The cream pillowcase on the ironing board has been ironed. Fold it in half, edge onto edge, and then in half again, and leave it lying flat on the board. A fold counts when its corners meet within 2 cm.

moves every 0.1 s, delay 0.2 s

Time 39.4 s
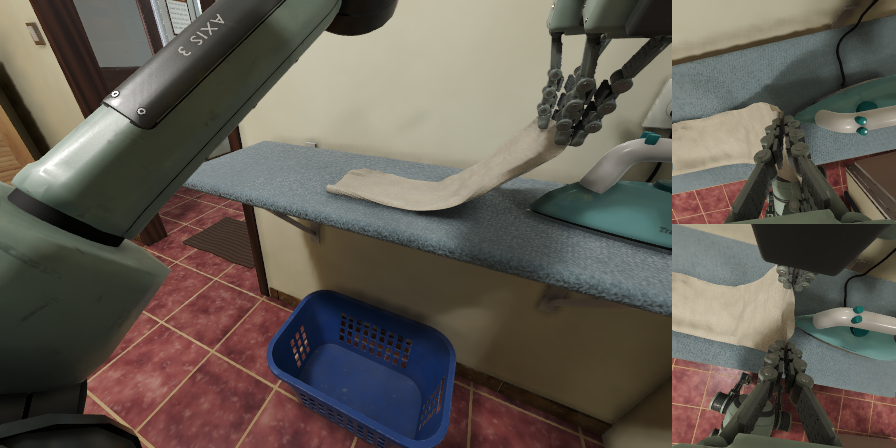C532 R574521331518591536590500456002e598473232 L584521355512598513589495455003e503486313

hold
hold
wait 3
R493499504 L493500504499500501500
R485499508499500501500 L485499508499500502500
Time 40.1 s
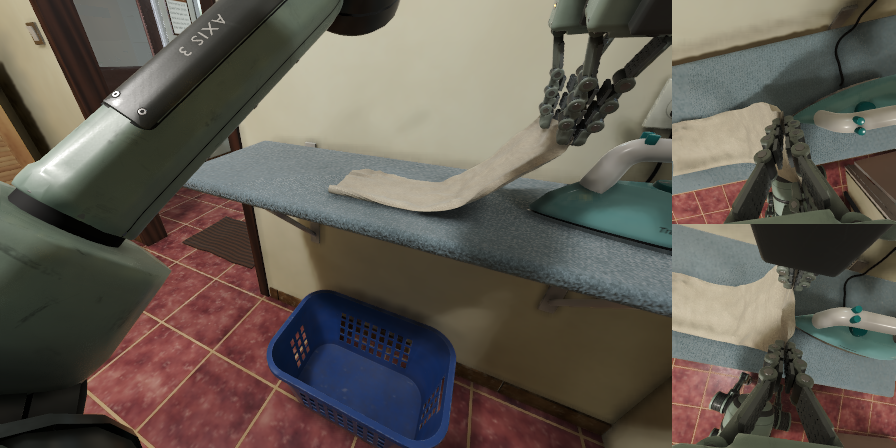C532 R574521331518591536590500456002e598472231 L585521355512598513589495455003e504486313

R476498512497500501500 L476498513498500503500
R469498515496500501500 L469497516497500504500
R463498519497500502500 L463498519496500505500
R460499520497500502500e467501528 L460499520496500505500e481497509
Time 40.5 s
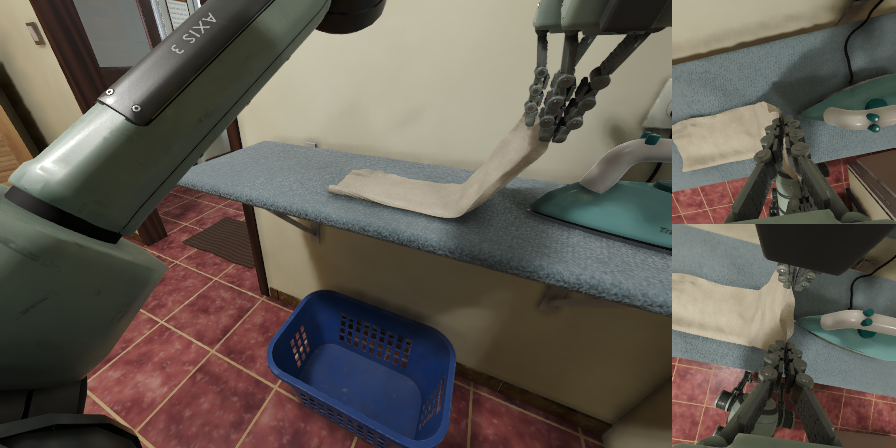C532 R568520334517592534590500456002e593472237 L579521359509599511589497455003e500485315

R459501520 L459501521497500504500
R458502520499500501500 L458502520498499504500
R459505520 L459505520497499504500
R460508520 L460508520497500503500
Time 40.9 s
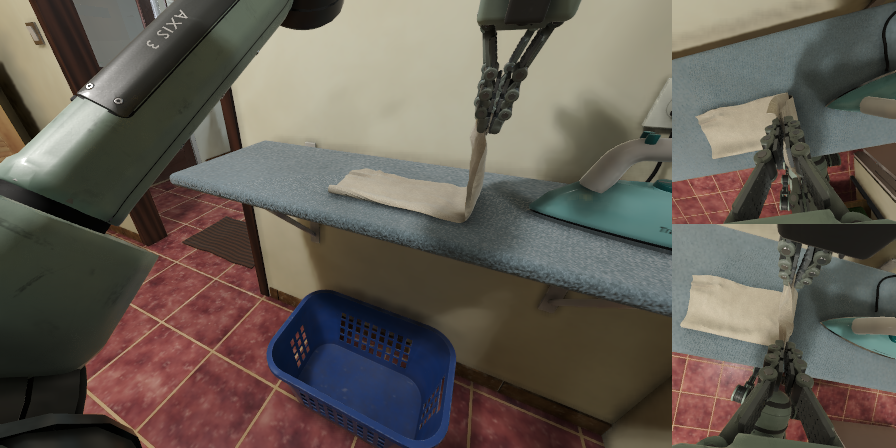C532 R548520344515594529590500456002e576473252 L559520369502600506589500455003e488484321

R461510520 L461511520498500502500
R462514519502500501500e469510517 L462514519499500502500
R465519517503500501500 L464519518
R467523515503499502500 L467523517
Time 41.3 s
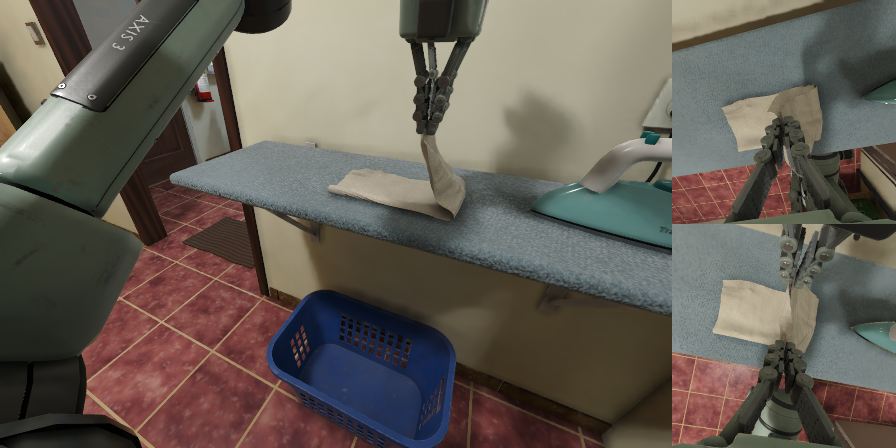C532 R531524353514595529590500456002e561478262 L541524377498600502590502456003e476485327

R471527514503499502500 L471526514
R476529512503500502500 L475529512e475506507
R481528509503500503500 L480529510
R485527506503499503500 L484526507
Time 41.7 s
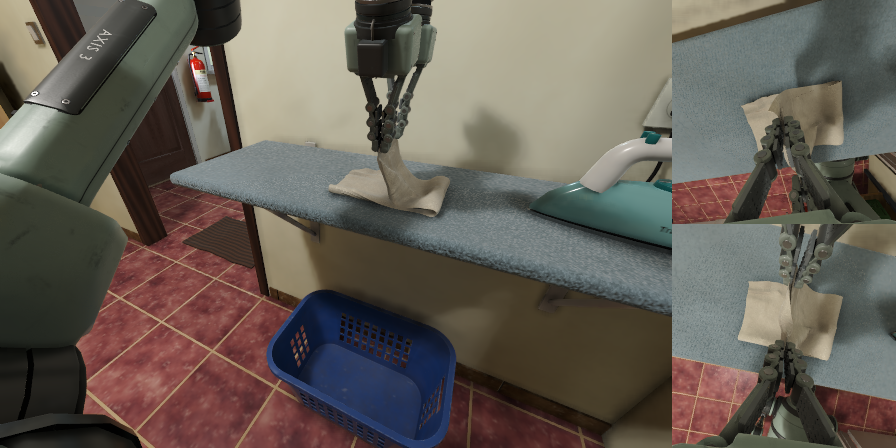C532 R517534359512594533590504456002e553483268 L527535384498600502590503456003e462488331

R489524505503499502500 L488524506
R491520504 L491520505
R494515502501500501500 L494515503
R497509501 L497509501
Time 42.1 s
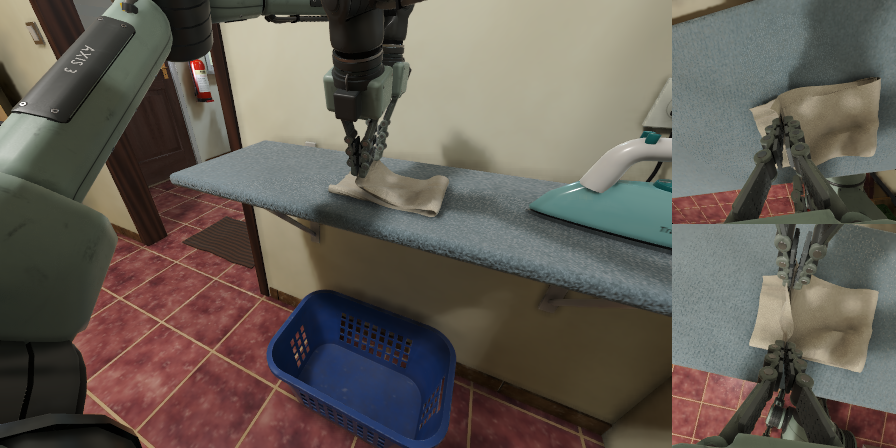C532 R511546362509593537590508457002e553487270 L521547388497600502590503456003e456492333

R499504501 L499504500
hold
hold
hold
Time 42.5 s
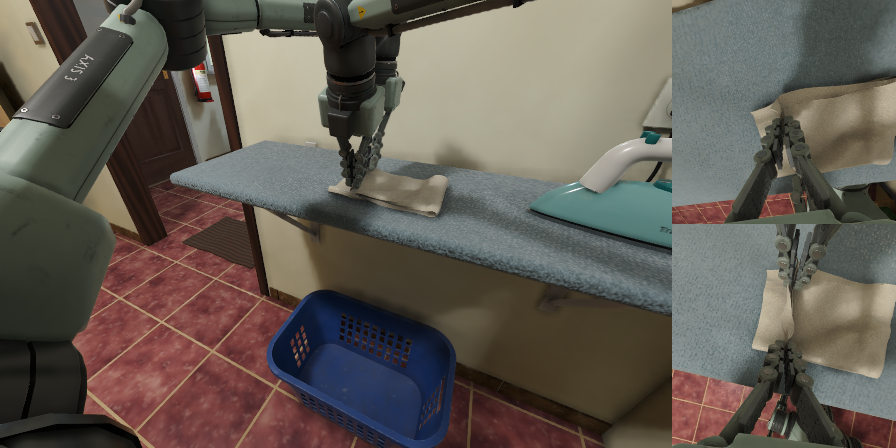C532 R509549363508592537590509457002e553488271 L519550388497600502590503456003e455493334

R498501500501500501500 L497501501
R496503501 L494503502
R493504502502499502500 L491504503e492508504
R491505503503499502500 L490505504e490509504
R493504502503500502500 L491505504e493506503
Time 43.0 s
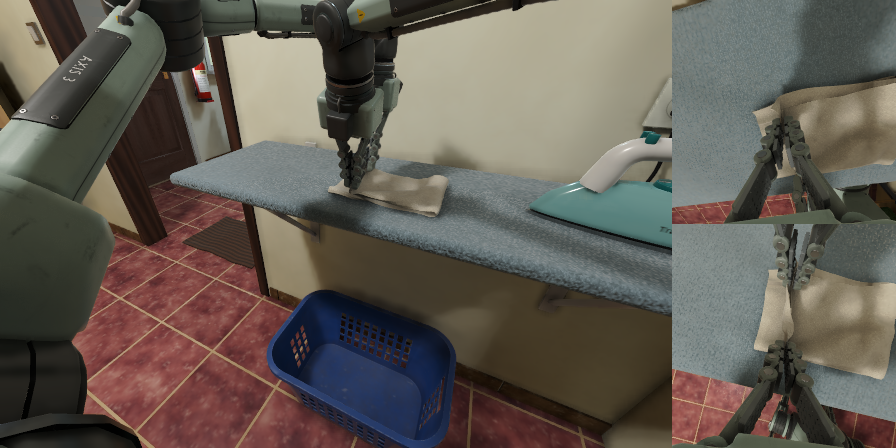C532 R508550363507592538590511458002e553488271 L518551389497600502590503456003e453495334

R495504501502500502518 L493503503500500500517
R498502501
hold
L500500500
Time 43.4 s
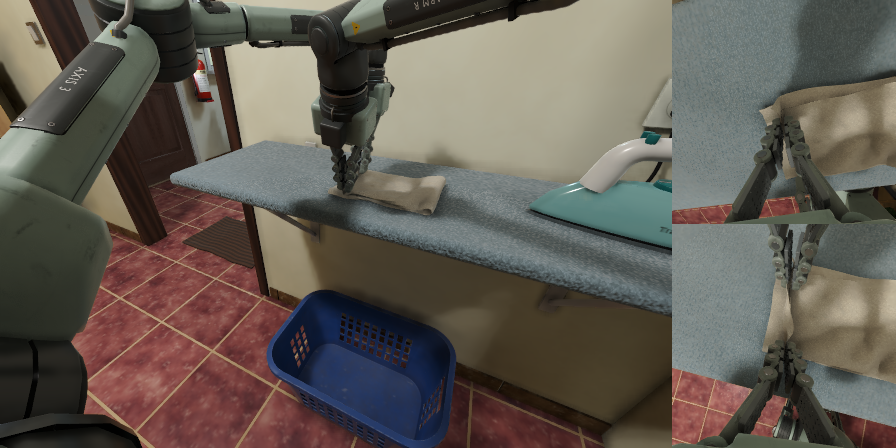C532 R505552364504591542590515459002e553488271 L514553390497600502590503456003e450496335

hold
hold
R499499500500500500513 L499499500500500500514
R495493502501499502500 L495494502500500502500
